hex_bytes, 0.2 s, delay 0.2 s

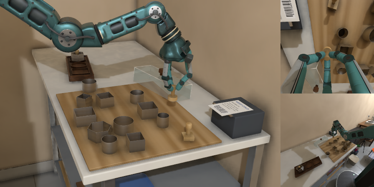R 116 428 1035, 1 100 0, -99 1 17, 13, tips 0 -15 152, 12 7 152, -13 8 152. Camera 541, 1 40 91, 100 -2 0

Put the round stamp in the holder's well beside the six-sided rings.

7558457678008007D5FFC800800800800800800800800800
